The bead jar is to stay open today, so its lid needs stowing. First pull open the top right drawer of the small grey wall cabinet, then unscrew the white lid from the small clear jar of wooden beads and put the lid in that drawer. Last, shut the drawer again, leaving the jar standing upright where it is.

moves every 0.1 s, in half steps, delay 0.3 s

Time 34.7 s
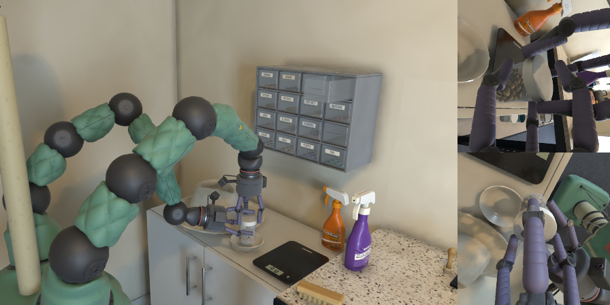C517 R518637527500600500516500401062e480540456 L519642526594525523524403506065e422549526

R498496500500358500500
R498496500500364500500
R498492500500402500500
R498488500500446500500
hold
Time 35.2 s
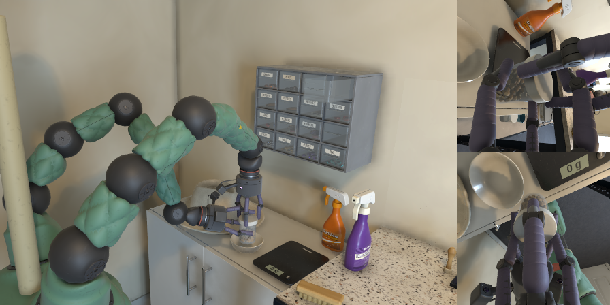C517 R518637527500600500587500451061e480540455 L519642527594525523524403506065e422549526

hold
hold
hold
hold
hold
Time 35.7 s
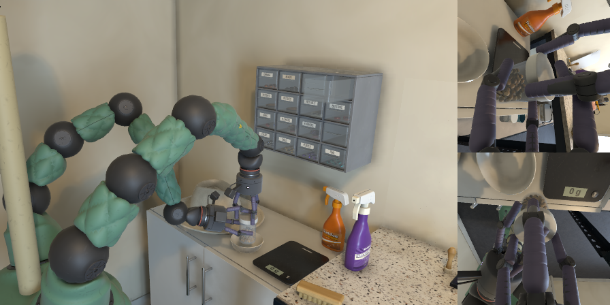C517 R518636527500600500598500483061e480540455 L519642526594525523524403506065e422549526

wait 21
R498494500500516500500
R498490500500532500500
R496488499500544500500
R496488499500546500500
R496490499500532500500
R500494500500518500500
R510496502500510500500 L496496499
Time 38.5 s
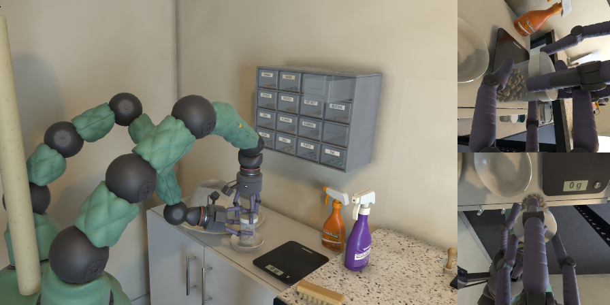C517 R518635527500600500594500466061e480540455 L519642526594525523524403506065e422549526

R522496504500512498500 L492496498
R531496508500516498500 L487496495
R537496509500518498500 L481496494
R541498510500518500500 L475496493
R543498508500518500500 L473498493
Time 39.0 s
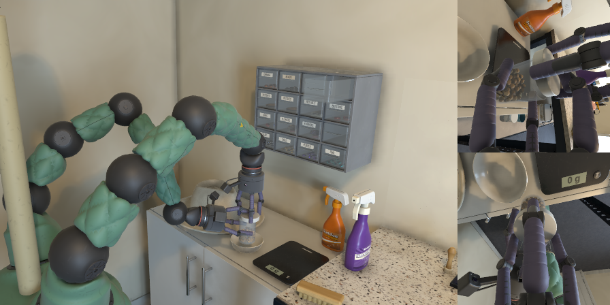C517 R520634527500600500588500453061e480540455 L518642526594525523524403506065e422549526

R543498510500518500500 L473498493
R543494510500518498500 L474498495
R545484511505516497500 L480496496
R545470511507514493500 L486496497
R535440509512516490500 L497496504
